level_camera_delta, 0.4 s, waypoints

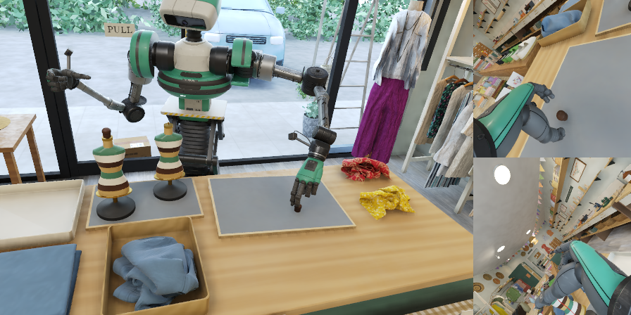R -528 321 1078, 79 -17 -59, -61 -22 -76, 72, tips 15 -12 123, 15 105 124, 6 44 75, -10 40 66, -22 39 59. L 260 628 906, 0 100 -1, 49 1 87, 66, tips 15 -8 124, 24 -90 126, 6 -88 125, -10 -40 66, -22 -39 59. Base. Camera 697, 3 48 88, 100 -7 0

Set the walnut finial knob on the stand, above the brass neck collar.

R500500500500500500499t500500500i500500501m500500500r500500500l500500501 L500513501500500500473t500490500i500518500m500512500r500500500l500500500 B500500500
